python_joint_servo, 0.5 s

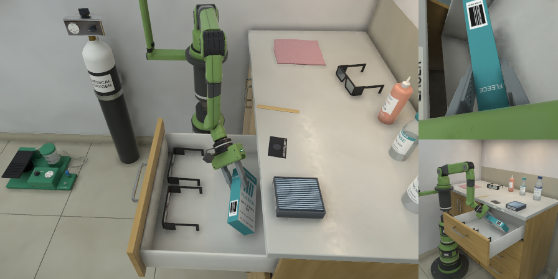R joints -7 73 110 -1 -70 68, 512 132 83, 75 39 -54, -7 -76 -64, 38. Camera 1058 67 898, -68 -4 -73, -5 100 -1
arm.servo_j([-0.119, 1.268, 1.919, -0.011, -1.229, 1.190])
arm.gripper.move(0.038)

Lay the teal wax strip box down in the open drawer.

arm.servo_j([-0.163, 1.339, 1.856, 0.036, -1.240, 1.194])
arm.gripper.move(0.027)
